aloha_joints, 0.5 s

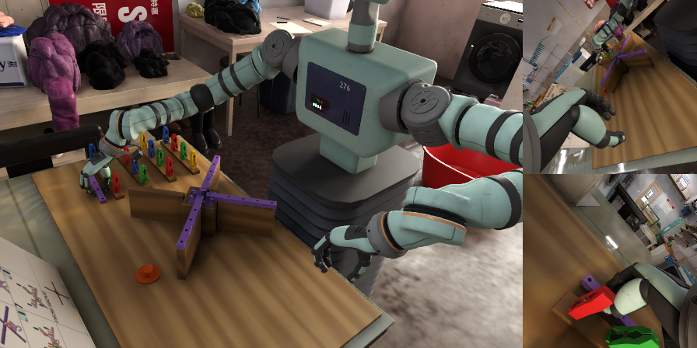R joints 34 44 -20 81 55 -70 42, 593 -347 23, 0 0 -100, 100 -3 0, 12, tips 13 27 104, 18 51 105, 4 51 106. L joints 55 102 -53 111 149 -65 -40, 417 336 227, 0 0 -100, -34 94 0, 31, tips 12 -18 104, 18 -61 105, 4 -62 105. Torso joints 244. Base. Camera 831 577 703, -56 -62 -55, -78 62 9
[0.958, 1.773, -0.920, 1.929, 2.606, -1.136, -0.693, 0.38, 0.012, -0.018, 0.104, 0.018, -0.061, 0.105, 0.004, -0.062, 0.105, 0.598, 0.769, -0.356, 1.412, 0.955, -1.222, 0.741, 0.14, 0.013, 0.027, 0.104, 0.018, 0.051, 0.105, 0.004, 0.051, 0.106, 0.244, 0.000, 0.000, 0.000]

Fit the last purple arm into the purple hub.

[0.958, 1.774, -0.920, 1.929, 2.606, -1.136, -0.694, 0.38, 0.012, -0.018, 0.104, 0.018, -0.060, 0.105, 0.004, -0.062, 0.105, 0.605, 0.788, -0.345, 1.452, 0.985, -1.274, 0.769, 0.00, 0.014, 0.037, 0.102, 0.018, 0.045, 0.103, 0.004, 0.046, 0.104, 0.245, 0.000, 0.000, 0.000]
